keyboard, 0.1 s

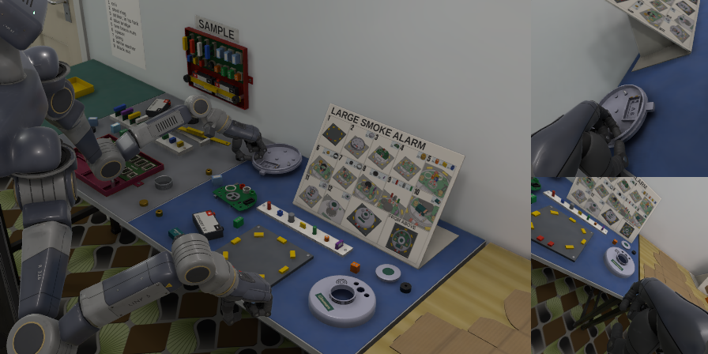R -43 955 1011, 0 100 0, 83 0 56, 11, tips 17 28 106, 17 65 108, 6 43 74, -10 40 66, -21 39 60. L -41 1058 1788, 23 97 1, -97 23 -4, 0, tips 17 -37 106, 19 -54 108, 6 -44 68, -10 -40 60, -21 -40 54. Base. Camera 1070, 0 53 85, 100 1 0

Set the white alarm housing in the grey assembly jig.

L> middle 0 0 -1 ring 0 0 -1
